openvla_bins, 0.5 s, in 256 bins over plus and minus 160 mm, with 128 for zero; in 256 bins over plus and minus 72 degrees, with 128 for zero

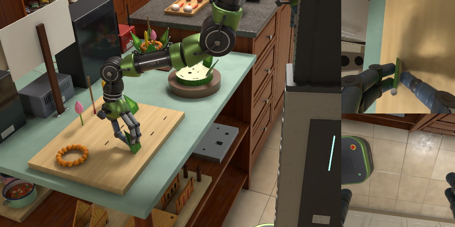R 490 -323 1726, 7 84 54, 20 -55 81, 126, tips 0 -75 146, 12 74 147, -12 74 147. L -127 88 1422, 45 89 -1, -69 35 64, 5, tips 0 11 146, 12 -11 147, -12 -11 147. Base. Camera 896, -7 -83 -55

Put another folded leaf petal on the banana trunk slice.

128 128 128 128 128 128 255 128 128 128 128 128 128 128 128 128 127 119 122 128 128 128 0 128 123 124 128 133 126 128 133 125 128 128 128
